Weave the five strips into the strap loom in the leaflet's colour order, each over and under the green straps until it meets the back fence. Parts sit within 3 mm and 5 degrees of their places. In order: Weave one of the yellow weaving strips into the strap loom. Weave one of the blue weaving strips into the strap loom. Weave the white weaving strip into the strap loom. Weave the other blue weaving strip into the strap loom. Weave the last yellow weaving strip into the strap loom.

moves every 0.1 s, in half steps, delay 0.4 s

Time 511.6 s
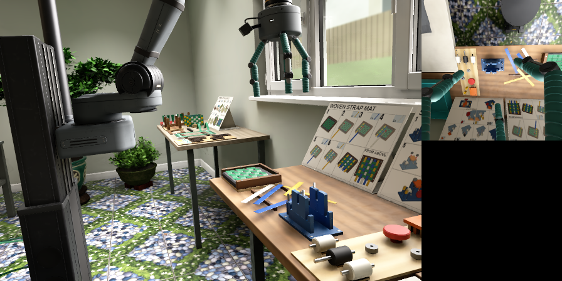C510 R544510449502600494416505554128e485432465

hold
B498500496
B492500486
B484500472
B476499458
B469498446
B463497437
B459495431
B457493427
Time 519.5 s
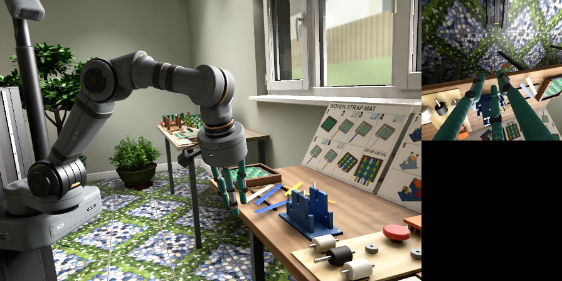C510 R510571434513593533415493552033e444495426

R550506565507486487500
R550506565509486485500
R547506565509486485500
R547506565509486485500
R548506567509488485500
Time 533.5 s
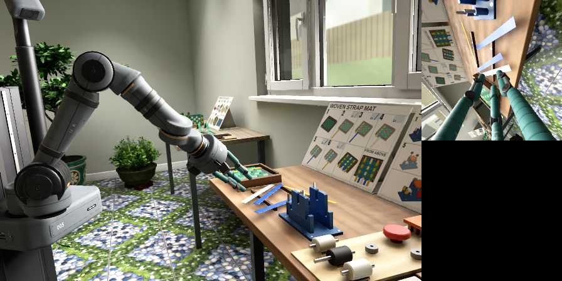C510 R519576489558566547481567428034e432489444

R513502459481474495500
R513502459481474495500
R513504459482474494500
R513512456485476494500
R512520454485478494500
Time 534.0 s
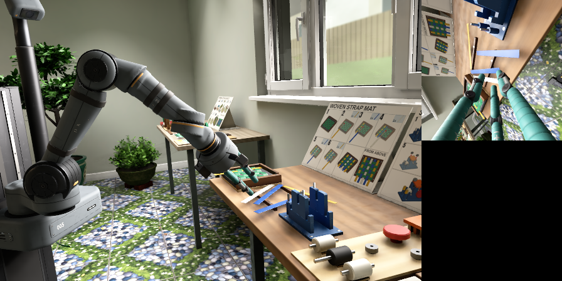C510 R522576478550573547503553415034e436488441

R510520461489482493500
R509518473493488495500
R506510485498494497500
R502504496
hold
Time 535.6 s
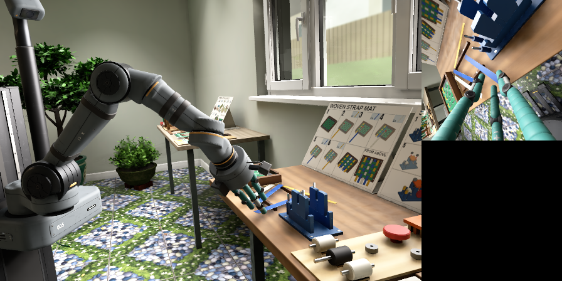C510 R527586464543577547530537412034e447496434

R500500500500500500486
hold
R500500500
hold
hold
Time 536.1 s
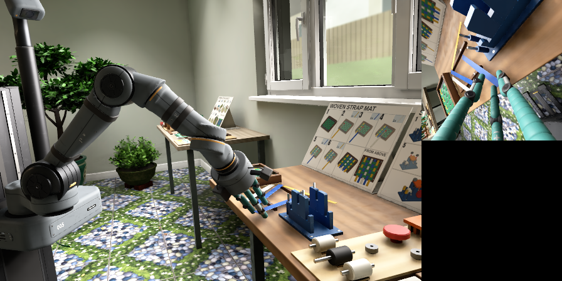C510 R528589465543577546530536412034e448498434

hold
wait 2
R500484500502500496500
R500468500504500492500
R496456501507502489500
R493456503507504489500
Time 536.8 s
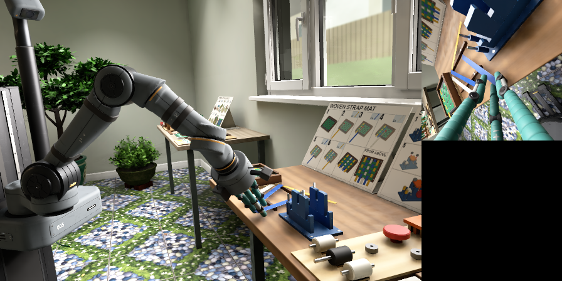C510 R528589465543577546530537412023e448498434

R489468512505506491500
R486482514503506495500
R490494510500504497500
R497500502500502500500
R500502500
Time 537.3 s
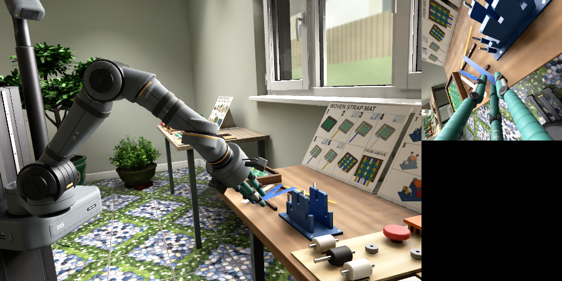C510 R527580465549572549531538413023e442494433

R500500500
R498498501
R490500510500506500500
R479500525500512500500
R463500540499518498500
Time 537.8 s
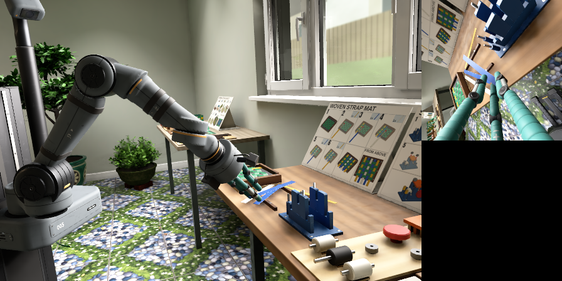C510 R525578467553570547529538412023e438492433

R450500550499520498500
R444502552499518498500
R446504551500514500500
R446504551500510500500
R447502555500506500500
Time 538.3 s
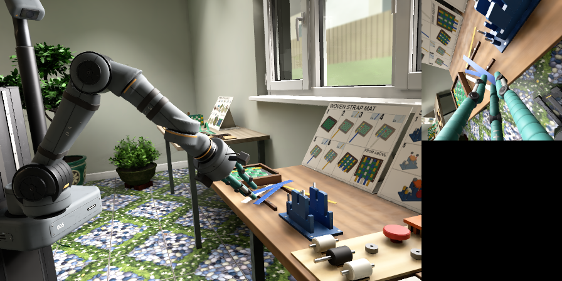C510 R521578472557570543521538410023e433489437

R444502558500506500500
R442504562500506500500
R439504564500506500500
R444500558
R457502545501502502500
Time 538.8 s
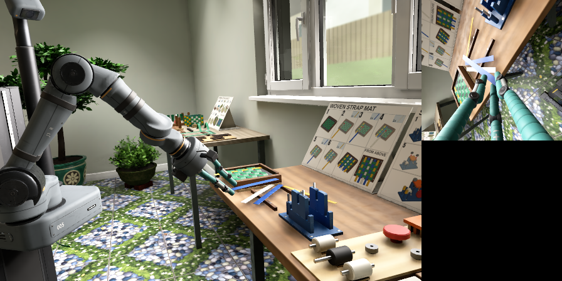C510 R506578486563570534509537408023e418490442

R466502535501504502500
R469502532
R465502536502502499500
R453500550502506499500
R439500564502508499500
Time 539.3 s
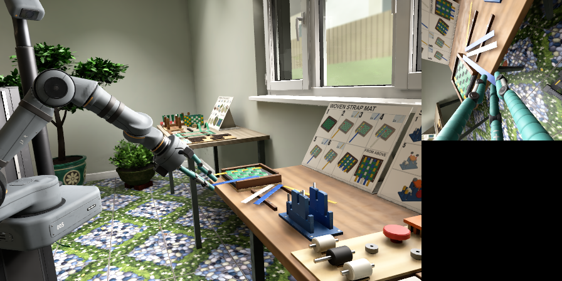C510 R492579500565570530504537407023e402496451

R432500572499510498500
R432502572499510498500
R431504571498510501500
R433504569498508501500
R437512566500508500500
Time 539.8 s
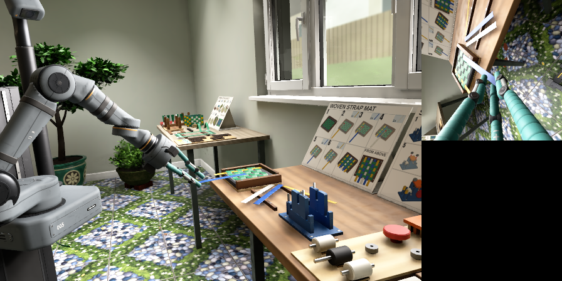C510 R480579512566570528500537407023e400492457

R449520558500508500500e508512565
R473530542e513514558
R493534526e512516544
R500520510
R500506503
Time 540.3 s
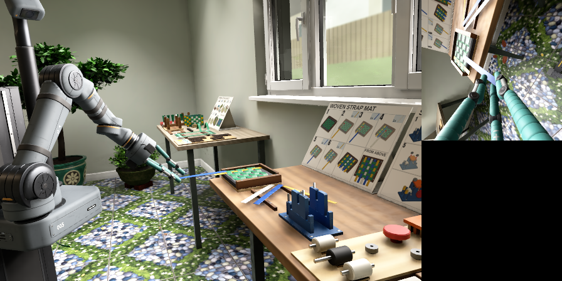C510 R462581531568570522492537407023e400492471

hold
hold
R511498504
R525498508502500499500e520498512
R534500511e528496516
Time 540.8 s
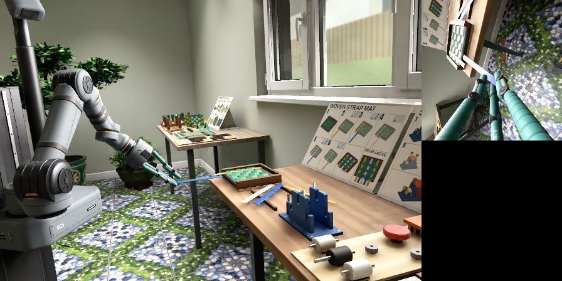C510 R458586537569570520490536407023e402495480

R538500513e528498516
R540498512
R543498512
R552500514
R559500517
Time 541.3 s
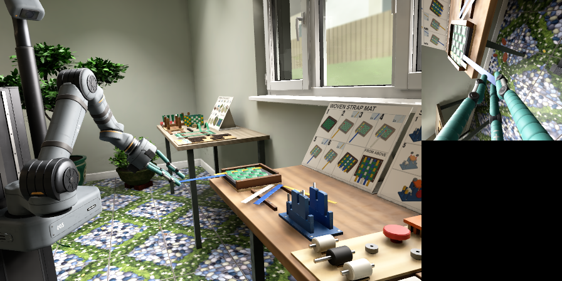C510 R463586539569569520490537408023e405494482

R562500517
R562500517
R562498517
R561498518
R555498515
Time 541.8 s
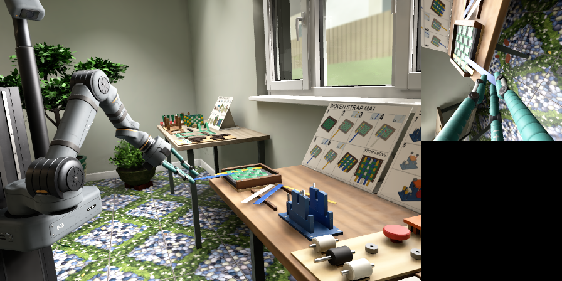C510 R476586543569570520490537408023e413496485

R543500512500500500508
R523498507
hold
hold
R497500500
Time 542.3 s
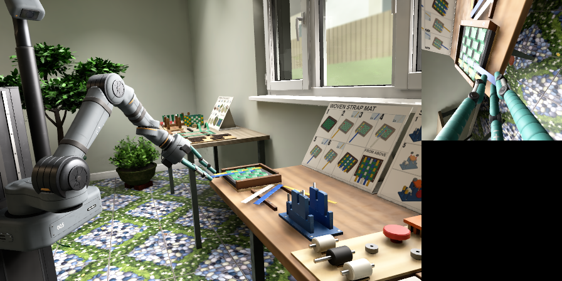C510 R493586547569570520490537408023e423499489

R486504496
R471506493
R457512488498500501500
R450520486
R460524488500502503500
